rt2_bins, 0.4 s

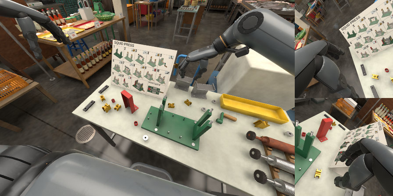R 532 -79 1029, -6 1 -100, 14 99 0, 40, tips 17 19 123, 26 75 125, 6 75 125, -15 75 121. L 395 435 1159, 0 0 -100, -100 0 0, 96, tips 17 13 122, 29 -106 123, 6 -107 125, -18 -107 121. Base. Head 14 50. Camera 125 19 1313, 62 16 -77, 25 -97 0

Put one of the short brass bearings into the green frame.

0 134 115 111 129 131 185 150 128 128 128 128 128 128 128 128 128 128 128 128 128 128 128 128 128 128 0 128 128 128 128 128 128 128 128 128 128 128 128 128 128 128 128 128
